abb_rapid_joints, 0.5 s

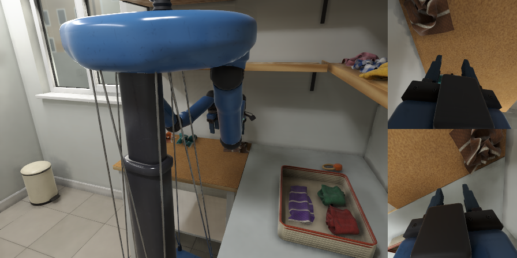R joints -11 24 95 -3 -110 -74, 582 -125 941, 16 -2 -99, 98 -10 16, 49. L joints -18 30 83 -2 -104 -78, 610 48 938, 16 -2 -99, -98 10 -16, 50. Torso joints 698. Base. Camera -690 -493 1460, 83 44 -35, 46 -89 -2
T_ROB_R: MoveAbsJ [-11.5,23.7,94.6,-3.0,-109.7,-74.0], vmax, fine, tool0;
T_ROB_R: g_MoveTo 48.7;
T_ROB_L: MoveAbsJ [-18.2,30.3,83.1,-1.9,-104.4,-78.1], vmax, fine, tool0;
T_ROB_L: g_MoveTo 50.5;
Set_torso [697.6];
Set_base [0.0,0.0,0.0];

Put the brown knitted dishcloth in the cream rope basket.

T_ROB_R: MoveAbsJ [-7.4,35.0,78.8,-0.4,-106.5,-89.4], vmax, fine, tool0;
T_ROB_R: g_MoveTo 40.8;
T_ROB_L: MoveAbsJ [-22.1,38.6,72.1,-3.3,-104.1,-62.0], vmax, fine, tool0;
T_ROB_L: g_MoveTo 42.5;
Set_base [-0.1,0.0,0.0];
